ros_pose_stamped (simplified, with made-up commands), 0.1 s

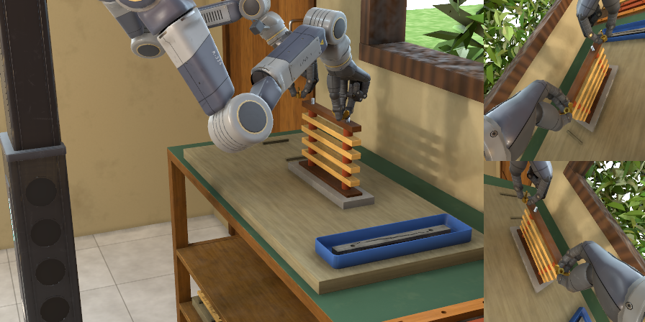R 533 -116 243, -1 0 -100, 84 55 0, 6, tips 15 35 124, 24 58 125, 7 54 125, -10 43 56, -22 42 51. L 540 107 243, -1 1 -100, -80 59 1, 7, tips 16 -35 124, 24 -58 125, 6 -56 125, -10 -42 56, -22 -42 50. Base. Camera -256 -1491 675, 35 88 -32, 93 -38 -2
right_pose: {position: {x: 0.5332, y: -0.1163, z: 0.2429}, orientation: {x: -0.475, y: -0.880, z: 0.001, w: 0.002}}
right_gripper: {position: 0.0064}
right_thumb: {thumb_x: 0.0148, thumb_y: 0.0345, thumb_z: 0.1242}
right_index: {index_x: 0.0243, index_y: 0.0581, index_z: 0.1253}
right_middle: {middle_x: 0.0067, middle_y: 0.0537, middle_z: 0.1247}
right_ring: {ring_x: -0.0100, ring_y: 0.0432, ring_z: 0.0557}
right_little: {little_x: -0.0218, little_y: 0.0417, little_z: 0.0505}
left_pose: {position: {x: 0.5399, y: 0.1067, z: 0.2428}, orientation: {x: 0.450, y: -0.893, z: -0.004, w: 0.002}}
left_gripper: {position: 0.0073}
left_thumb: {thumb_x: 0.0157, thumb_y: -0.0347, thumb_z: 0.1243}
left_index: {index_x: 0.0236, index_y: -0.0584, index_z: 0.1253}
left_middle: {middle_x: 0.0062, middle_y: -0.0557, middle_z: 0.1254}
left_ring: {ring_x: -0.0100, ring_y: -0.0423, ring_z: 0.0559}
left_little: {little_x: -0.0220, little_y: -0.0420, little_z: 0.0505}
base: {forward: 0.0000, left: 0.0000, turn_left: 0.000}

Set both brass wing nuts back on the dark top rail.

right_pose: {position: {x: 0.5559, y: -0.1019, z: 0.2566}, orientation: {x: -0.473, y: -0.881, z: -0.003, w: 0.000}}
right_gripper: {position: 0.0000}
right_thumb: {thumb_x: 0.0168, thumb_y: 0.0512, thumb_z: 0.1183}
right_index: {index_x: 0.0219, index_y: 0.0479, index_z: 0.1213}
right_middle: {middle_x: 0.0062, middle_y: 0.0484, middle_z: 0.1220}
right_ring: {ring_x: -0.0101, ring_y: 0.0435, ring_z: 0.0556}
right_little: {little_x: -0.0213, little_y: 0.0412, little_z: 0.0509}
left_pose: {position: {x: 0.5616, y: 0.0902, z: 0.2567}, orientation: {x: 0.448, y: -0.894, z: -0.003, w: -0.001}}
left_gripper: {position: 0.0000}
left_thumb: {thumb_x: 0.0162, thumb_y: -0.0518, thumb_z: 0.1182}
left_index: {index_x: 0.0218, index_y: -0.0491, index_z: 0.1221}
left_middle: {middle_x: 0.0056, middle_y: -0.0479, middle_z: 0.1213}
left_ring: {ring_x: -0.0102, ring_y: -0.0425, ring_z: 0.0557}
left_little: {little_x: -0.0213, little_y: -0.0412, little_z: 0.0510}
base: {forward: 0.0000, left: -0.0001, turn_left: 0.000}
